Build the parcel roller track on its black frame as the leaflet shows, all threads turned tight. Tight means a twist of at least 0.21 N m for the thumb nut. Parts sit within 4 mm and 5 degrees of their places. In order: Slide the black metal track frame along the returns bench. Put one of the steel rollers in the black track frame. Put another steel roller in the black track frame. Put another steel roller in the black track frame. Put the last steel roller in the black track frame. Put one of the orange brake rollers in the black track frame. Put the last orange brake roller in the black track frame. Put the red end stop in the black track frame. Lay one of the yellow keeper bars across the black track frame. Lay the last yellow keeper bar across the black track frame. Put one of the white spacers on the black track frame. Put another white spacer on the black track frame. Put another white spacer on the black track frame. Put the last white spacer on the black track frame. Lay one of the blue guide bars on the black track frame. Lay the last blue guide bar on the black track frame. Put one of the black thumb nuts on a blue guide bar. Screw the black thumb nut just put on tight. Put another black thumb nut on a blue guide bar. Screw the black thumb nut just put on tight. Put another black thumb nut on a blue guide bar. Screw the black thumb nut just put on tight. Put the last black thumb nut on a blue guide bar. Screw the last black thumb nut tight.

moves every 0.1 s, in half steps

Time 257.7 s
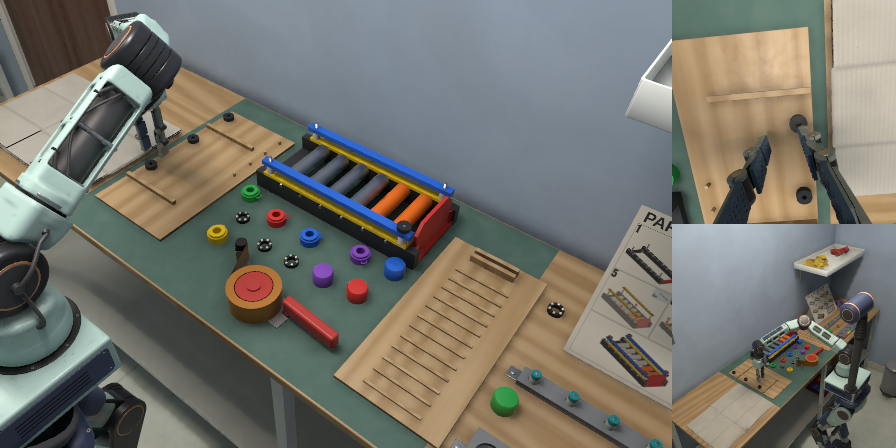C545 R394713531499600498411499546040e426616454

R472522515502484500500e490524516
R486512506502492502500
hold
R500500500500500500500
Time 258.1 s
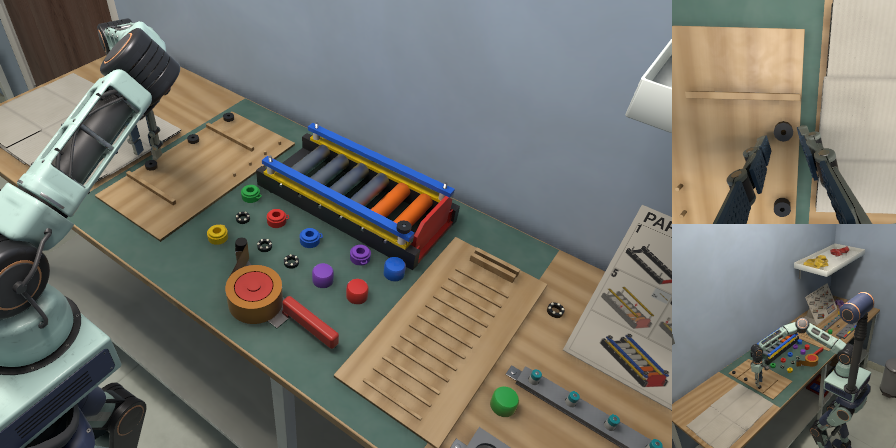C545 R391716533498600499408499539040e425619456

R500498500
hold
hold
hold
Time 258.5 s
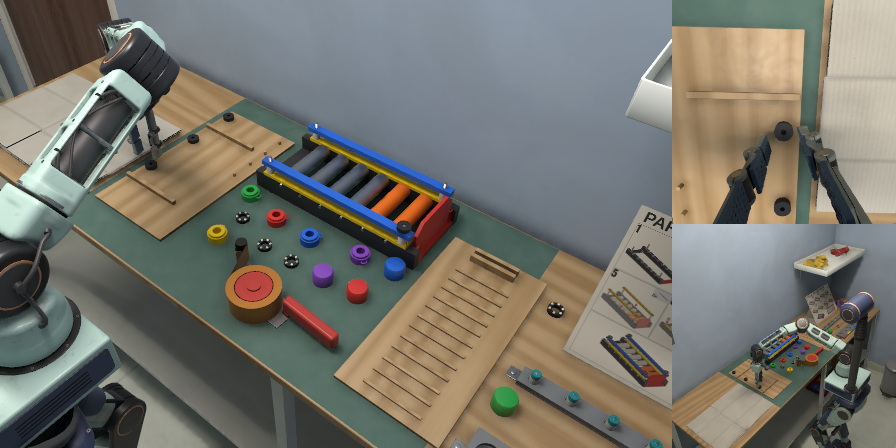C545 R391716533498600499408499539040e424619456

R500508500
R500516500
R500526500
R500530500
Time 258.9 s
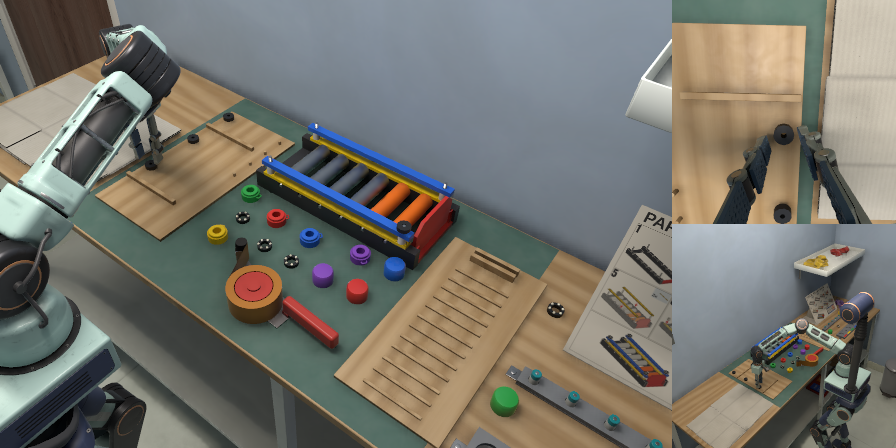C545 R391720533498600499408499539040e424621457

R500530500
R500526500
R500518500
R500510500
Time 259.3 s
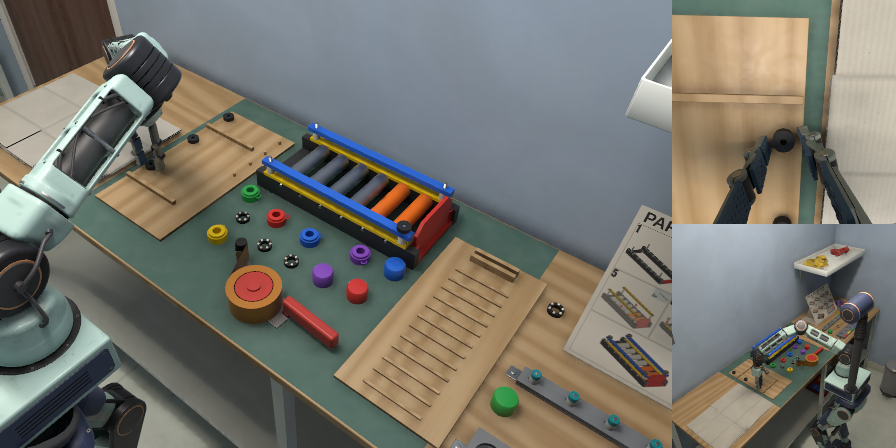C545 R391725533498600499408499539040e424623458

R502504500
hold
R500500500500500500460
hold
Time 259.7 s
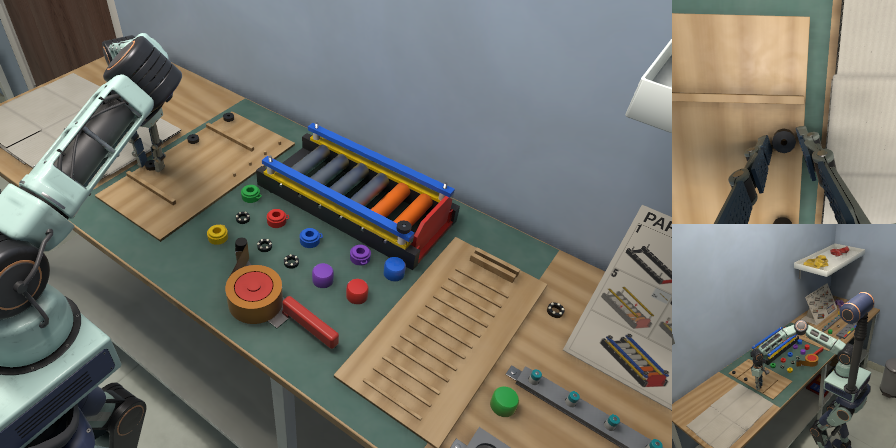C545 R391726532498600499408499539032e424624458

hold
hold
hold
hold
